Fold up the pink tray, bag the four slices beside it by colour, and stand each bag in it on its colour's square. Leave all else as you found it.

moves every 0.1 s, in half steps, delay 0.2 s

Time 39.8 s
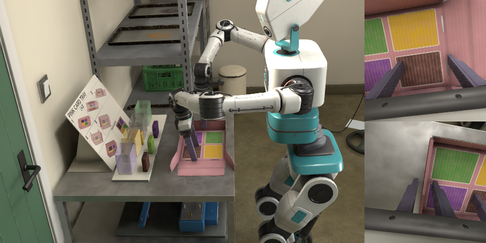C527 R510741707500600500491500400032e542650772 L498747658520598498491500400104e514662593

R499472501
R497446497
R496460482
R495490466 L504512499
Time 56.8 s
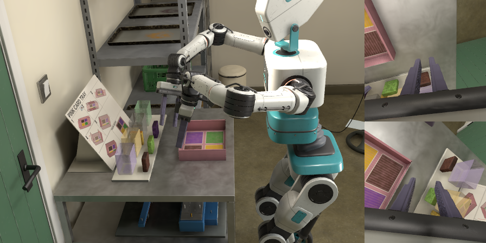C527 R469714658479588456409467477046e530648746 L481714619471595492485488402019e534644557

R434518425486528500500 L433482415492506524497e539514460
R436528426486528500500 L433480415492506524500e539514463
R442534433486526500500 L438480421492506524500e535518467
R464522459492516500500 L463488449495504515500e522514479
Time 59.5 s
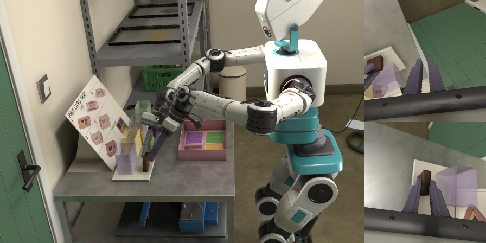C527 R448733631465580451407468515019e525666715 L458708589444582487483474405013e548650543

R499450501
R500426500503500500500
R503414506
R502422534501500499500
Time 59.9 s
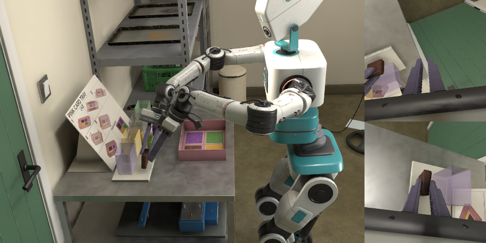C527 R448728631464580451407467515019e525663716 L458708589444582487483474405013e548650543

R502442567504500499500
R502464586e504460571
R503480593504500499500
R504486598504500499500
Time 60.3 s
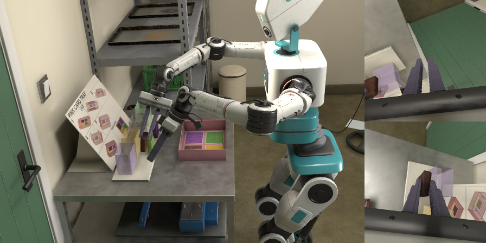C527 R448712639465581454407467514019e526653722 L458708589444582487483474405013e548650543

R506486599504498499500
R506486599504498499500
R504486598504500499500
R503486596504500499500
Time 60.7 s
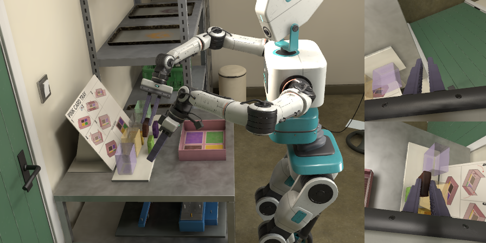C527 R449708663465583456406467513019e529647744 L458708589444582488483474405013e548650543

R499488598506498497500
R486492596506498497500
R469498590506500497500
R448506579507500499500
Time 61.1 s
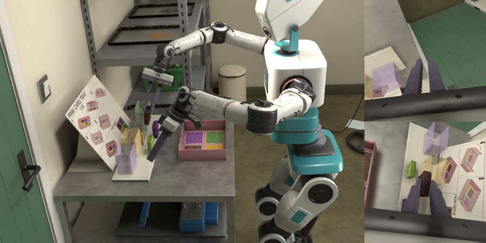C527 R449705684466584459406467511019e533647756 L458708589444582488483474405013e548650543

R437510565506500500500
R458508537
hold
R500498500
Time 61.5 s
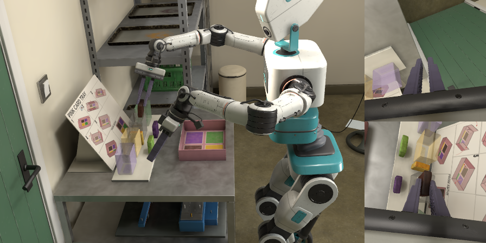C527 R438706700467586462406468509019e531652752 L458708589444582487483474405013e548650543

hold
hold
hold
R500500500
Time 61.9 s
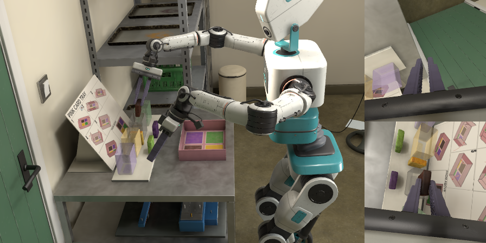C527 R438706700466586462406467509019e531652752 L458708589444582487483474405013e548650543

R499514499500498500500
R496538498
R494560497500498500500
R490572498
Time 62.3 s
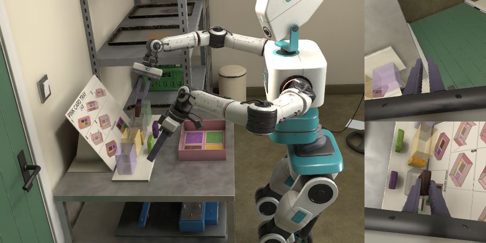C527 R437708700467586462406467509019e530654752 L458708589444582487483474405013e548650543

R490574501
R493574501
R496564501
R497546500
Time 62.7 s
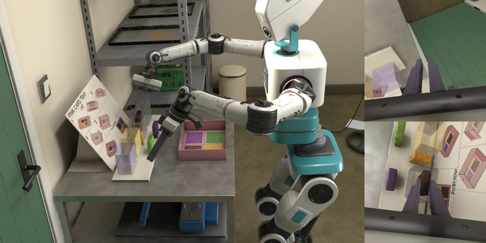C527 R436724700467586462406468508019e529662750 L458708589444582487483474405013e548650543

R497528500500498500508
R499514499
R500506500
hold
